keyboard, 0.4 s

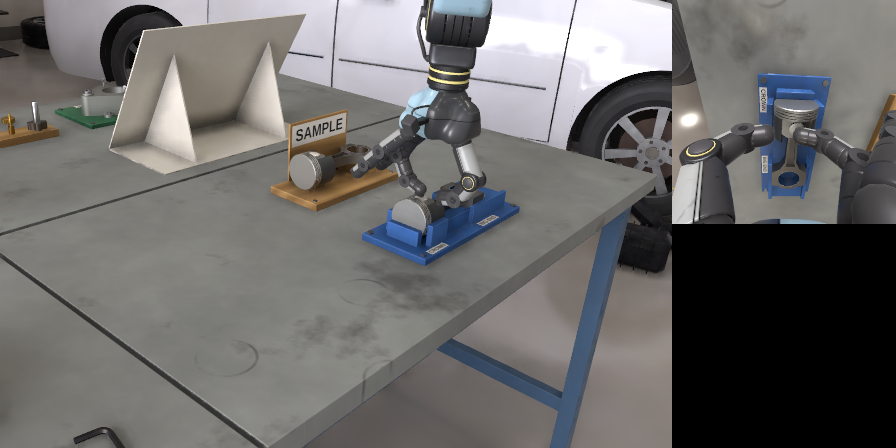R 170 409 995, -2 100 2, -75 -3 66, 21, tips 0 -23 158, 30 125 157, 0 21 160, -30 123 158. Camera 490, 2 42 91, 100 -5 0

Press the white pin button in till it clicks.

> f9
